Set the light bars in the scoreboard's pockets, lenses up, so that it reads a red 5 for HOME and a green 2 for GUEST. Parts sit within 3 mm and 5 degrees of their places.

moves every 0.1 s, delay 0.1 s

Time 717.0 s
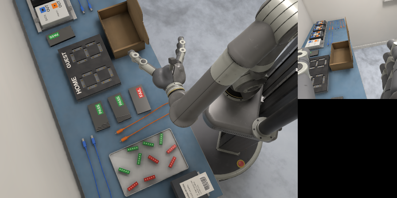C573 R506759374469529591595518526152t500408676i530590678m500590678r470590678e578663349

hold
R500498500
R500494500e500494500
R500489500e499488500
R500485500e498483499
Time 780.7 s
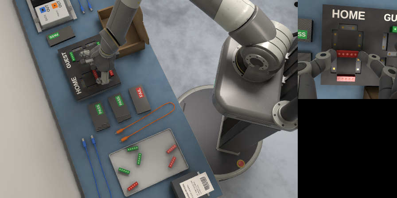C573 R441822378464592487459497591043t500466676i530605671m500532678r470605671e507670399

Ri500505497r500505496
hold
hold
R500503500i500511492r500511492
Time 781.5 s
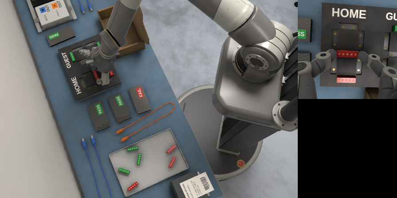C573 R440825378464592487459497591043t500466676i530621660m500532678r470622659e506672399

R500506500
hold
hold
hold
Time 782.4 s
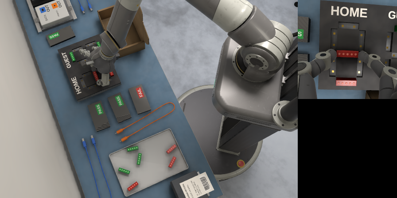C573 R440827378464592487459497591046t500464676i530626656m500534678r470626655e506674400

R500499500t500496500m500504500
R500496500i500499500r500499501
R501492500i500499501
R502485498500499500500
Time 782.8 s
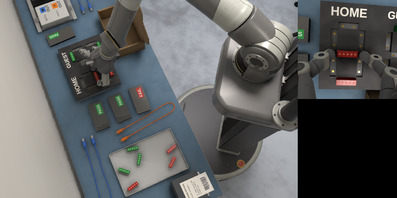C573 R440826378464592487459497591054t500461676i530625656m500537678r470626656e507672399

R503479494500497500500t500499500m500501500
R509479482500492500500
R516483470500487500500
R519490464500484500500
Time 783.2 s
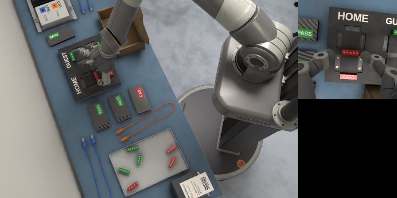C573 R444818373465592484451497587055t500460676i530625657m500538678r470625656e510664397

R519496462500483500500
R519500463499482499500
R518500465499482499500
R518501467500483500500
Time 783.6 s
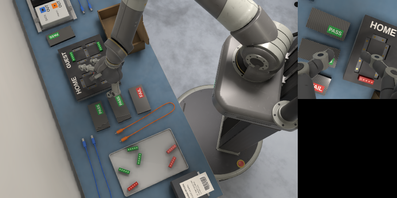C573 R451816358470592477432497573055t500460676i530625657m500538678r470625656e510663395

R517501467500483500500
R516501467499482499500
R516502469499482499500
R516502469500482500500
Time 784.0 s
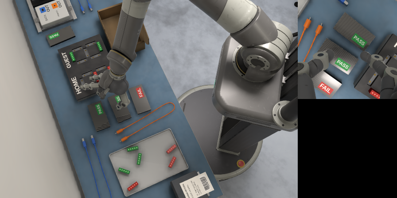C573 R460816341479592468413497549055t500460676i530625657m500538678r470625656e507663390

R517501468500483500500
R516501467500483500500
R516501467499482499500
R517502467499482499500
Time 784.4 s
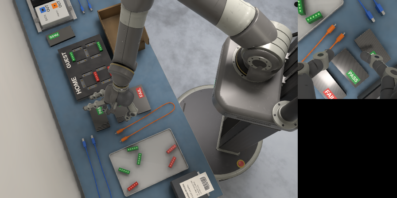C573 R468817327488592464403497524055t500460676i530625657m500538678r470625656e504664383

R517503466500483500500
R518504464500483500500
R519505462500483500500
R518510464500484500500
